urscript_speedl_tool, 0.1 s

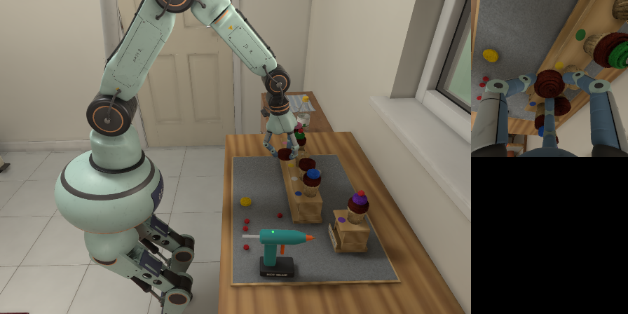R 148 566 870, 17 99 1, 98 -17 2, 48, tips 0 -32 147, 28 16 146, -27 16 147. Base. Camera 1487, -2 56 83, 100 3 0

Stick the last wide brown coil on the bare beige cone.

speedl(in_tool([0.077, 0.200, -0.024, 0.09, -0.14, 0.13]), a=5)
rq_move(195)
set_thumb([0.000, 0.000, 0.000])
set_index([0.000, 0.000, 0.000])
set_middle([0.000, 0.000, 0.000])
set_base([0.000, 0.000, 0.00])
